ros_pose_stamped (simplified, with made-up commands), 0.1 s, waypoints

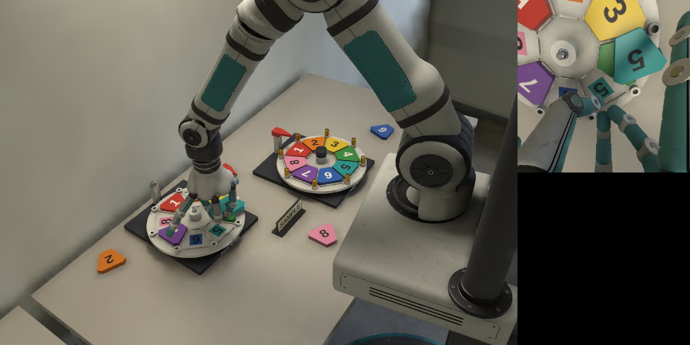R 510 52 94, 0 0 -100, -98 21 0, 8, tips 0 -12 147, 108 -36 133, 7 10 147, -7 9 147, -112 -36 129. Base. Camera -21 733 912, 40 -66 -63, -89 -46 -7
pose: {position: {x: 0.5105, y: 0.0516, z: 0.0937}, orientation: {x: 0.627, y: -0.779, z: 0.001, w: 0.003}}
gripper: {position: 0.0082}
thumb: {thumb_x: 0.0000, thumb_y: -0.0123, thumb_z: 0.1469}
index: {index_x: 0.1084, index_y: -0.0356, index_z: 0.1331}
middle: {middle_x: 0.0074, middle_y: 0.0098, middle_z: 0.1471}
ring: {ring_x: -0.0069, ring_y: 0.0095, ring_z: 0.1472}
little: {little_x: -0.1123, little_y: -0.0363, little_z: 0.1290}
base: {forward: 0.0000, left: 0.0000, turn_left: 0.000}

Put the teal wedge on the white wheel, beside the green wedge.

pose: {position: {x: 0.5105, y: 0.0499, z: 0.0967}, orientation: {x: 0.624, y: -0.781, z: 0.000, w: 0.000}}
gripper: {position: 0.0056}
thumb: {thumb_x: 0.0000, thumb_y: -0.0138, thumb_z: 0.1469}
index: {index_x: 0.1104, index_y: -0.0356, index_z: 0.1311}
middle: {middle_x: 0.0082, middle_y: 0.0107, middle_z: 0.1467}
ring: {ring_x: -0.0076, ring_y: 0.0114, ring_z: 0.1467}
little: {little_x: -0.1126, little_y: -0.0363, little_z: 0.1287}
